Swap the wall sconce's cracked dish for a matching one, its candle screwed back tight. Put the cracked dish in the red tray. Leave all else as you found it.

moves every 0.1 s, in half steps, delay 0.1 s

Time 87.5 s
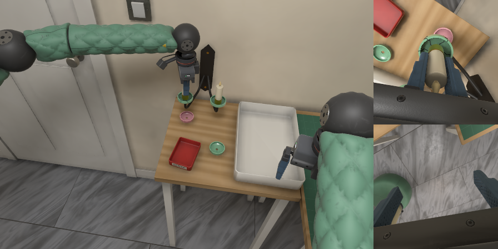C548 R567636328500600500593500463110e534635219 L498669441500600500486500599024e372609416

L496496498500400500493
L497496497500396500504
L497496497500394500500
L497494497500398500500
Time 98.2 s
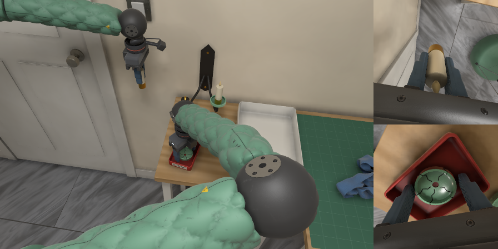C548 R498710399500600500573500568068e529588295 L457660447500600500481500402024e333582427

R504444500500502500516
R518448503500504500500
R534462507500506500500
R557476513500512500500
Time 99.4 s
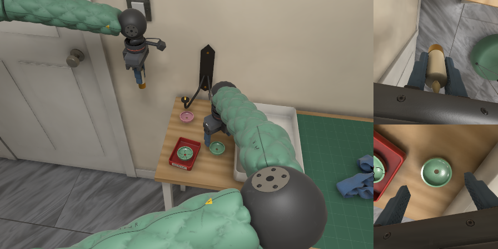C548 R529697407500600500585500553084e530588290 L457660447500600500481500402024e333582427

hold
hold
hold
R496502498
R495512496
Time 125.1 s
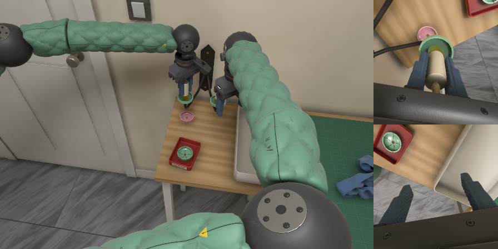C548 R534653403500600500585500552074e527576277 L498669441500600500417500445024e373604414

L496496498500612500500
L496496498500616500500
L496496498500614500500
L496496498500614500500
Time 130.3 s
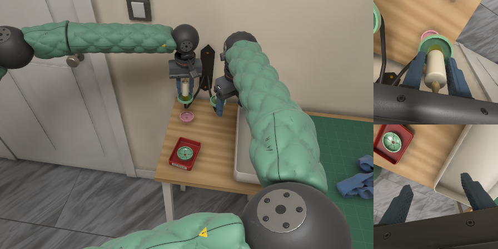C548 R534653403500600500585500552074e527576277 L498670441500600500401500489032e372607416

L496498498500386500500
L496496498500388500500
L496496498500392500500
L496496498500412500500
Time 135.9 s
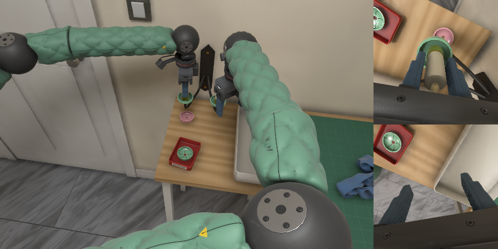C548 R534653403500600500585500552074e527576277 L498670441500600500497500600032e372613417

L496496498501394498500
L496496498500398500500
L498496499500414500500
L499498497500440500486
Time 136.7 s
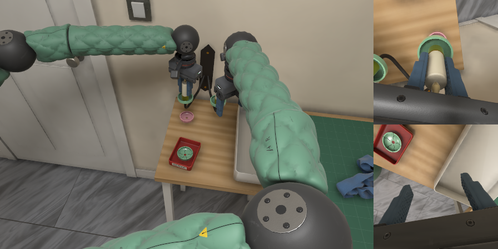C548 R534653403500600500585500552074e527576277 L498670441500600500422500563024e372611417

L496496498500594500500
L496496498500594500492
L496496498500596500500
L496496498500596500500
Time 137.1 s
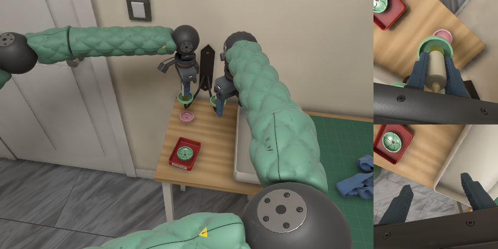C548 R534653403500600500585500552074e527576277 L498670441500600500470500596024e372613417

L496496498500594500500
L496496498500596500500
L496496498500594500500
L496496498500592500500
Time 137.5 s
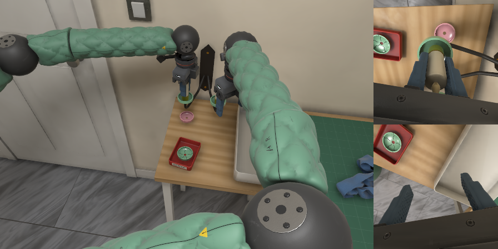C548 R534653403500600500585500552074e527576277 L498670441500600500548500588024e372614417

L496496498500578500500
L496496498500564500500
L496496498500556500500
L496496498500554500500
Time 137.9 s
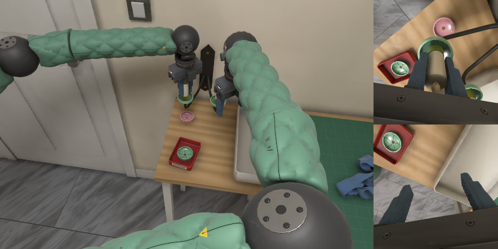C548 R534653403500600500585500552074e527576277 L498670441500600500586500551024e372616418

L496496498500554500500
L496496498500554500500
L496496498500554500500
L496496498500556500500
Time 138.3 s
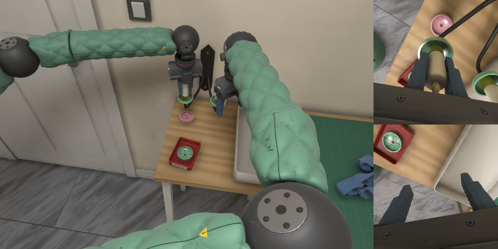C548 R534653403500600500585500552074e527576277 L498670441500600500599500514024e372617418

L496496498500558500500
L496496498500554500500
L497496497500534500500
hold
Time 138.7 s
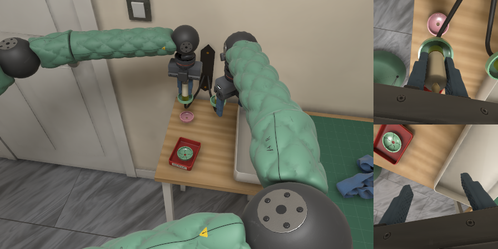C548 R534653403500600500585500552074e527576277 L498670441500600500597500477024e372617418

hold
L495496496500502500526
hold
hold
hold
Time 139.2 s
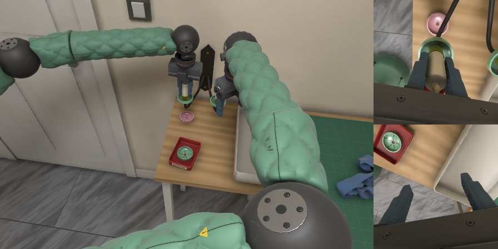C548 R534653403500600500585500552074e527576277 L498670441500600500597500475027e372617418

hold
L497498501
L497496501500500500520
L496488498
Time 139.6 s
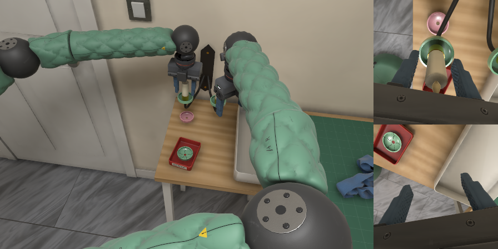C548 R534653403500600500585500552074e527576277 L498670441500600500597500474050e372617418

L497474497
L496452498
L496430498
L495414496
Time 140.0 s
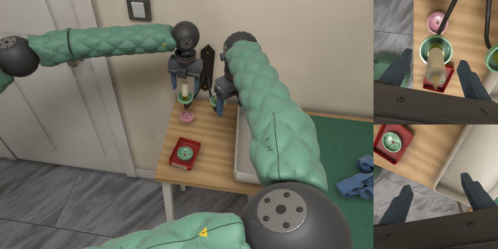C548 R534653403500600500585500552074e527576277 L498665441500600500597500474070e372615417

L492412493e524464473
L484424487e511468483
L472444478e497478497
L454464464
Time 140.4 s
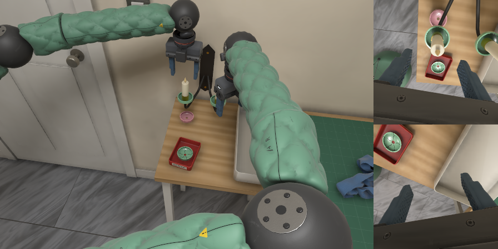C548 R534653403500600500585500552074e527576277 L497648440500600500597500474070e371605416

L439476453
L430486445
L430490443
L441494448
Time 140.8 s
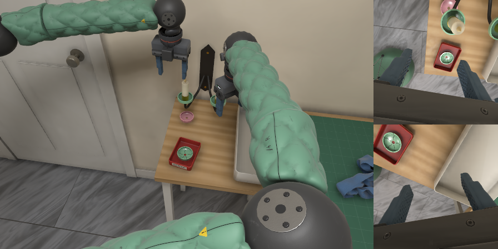C548 R534653403500600500585500552074e527576277 L486643431500600501597500474070e359601423

L454496460
L468498472
L479496483
hold
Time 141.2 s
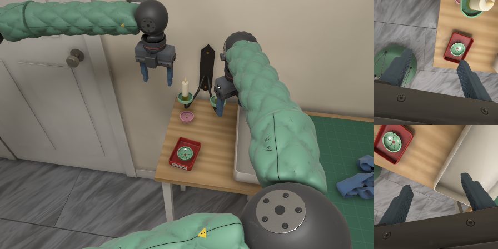C548 R534653403500600500585500552074e527576277 L476643422500600501597500474070e349599427

hold
L496498498
hold
hold
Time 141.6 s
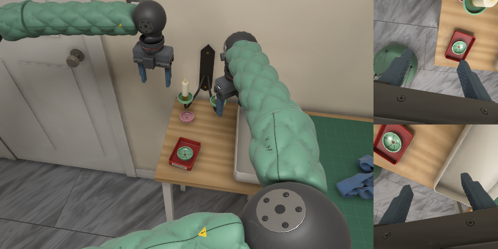C548 R534653403500600500585500552074e527576277 L475643421500600500597500474070e348599428

hold
hold
hold
hold
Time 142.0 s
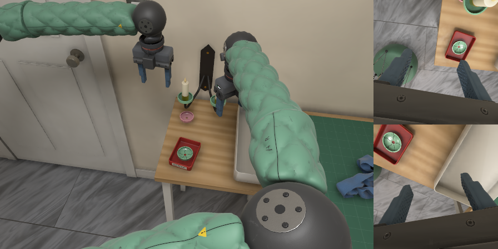C548 R534653403500600500585500552074e527576277 L475643421500600500597500474070e348599428

hold
hold
hold
hold
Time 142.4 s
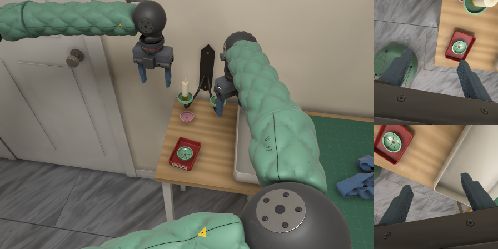C548 R534653403500600500585500552074e527576277 L475643421500600500597500474070e348599428

done
